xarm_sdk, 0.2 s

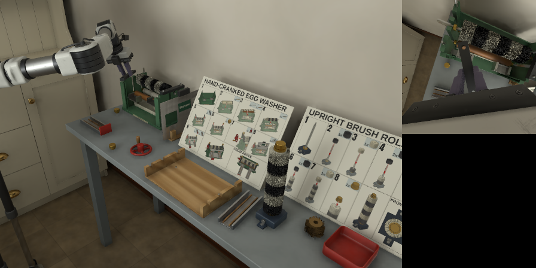R 729 262 997, 30 18 -94, 84 -52 17, 21. Base. Camera 572 -1267 1529, 27 83 -49, 95 -32 0
arm.set_servo_cartesian([729.1, 261.8, 997.5, 169.9, -17.5, 61.1])
arm.set_gripper_position(165)
base.move(0.0, 0.0, 0.0)

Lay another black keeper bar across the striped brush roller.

arm.set_servo_cartesian([742.3, 310.5, 1007.3, 174.8, -20.0, 48.5])
arm.set_gripper_position(65)
base.move(0.1, -0.2, 0.0)
